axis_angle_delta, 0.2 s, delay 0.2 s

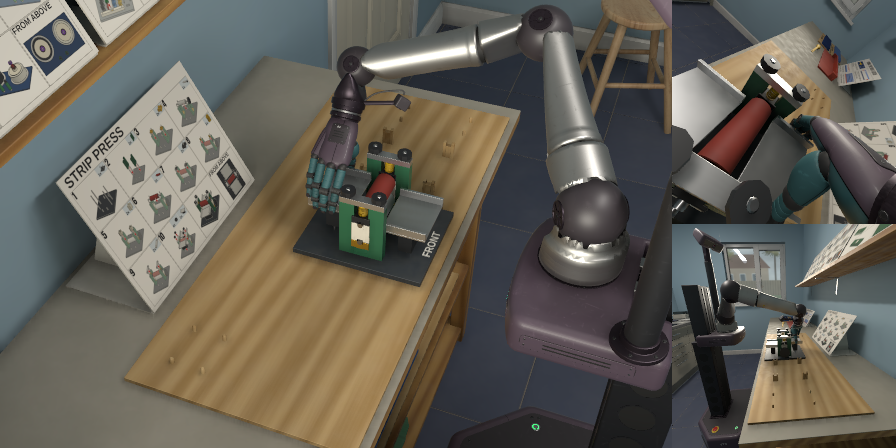R 534 -96 103, 4 0 -100, -5 100 0, 96, tips 14 -14 121, 21 115 118, 4 113 122, -13 112 119, -28 107 100. Base. Camera 15 1202 1237, 28 -70 -66, -93 -38 0

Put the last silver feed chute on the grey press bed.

position: 0.0 0.0 -1.2; rotation: 0.04 0.11 -0.99 0.5; thumb: -0.1 1.4 0.3; index: 0.0 -0.3 0.1; middle: 0.1 -0.5 0.1; ring: 0.0 -0.5 0.2
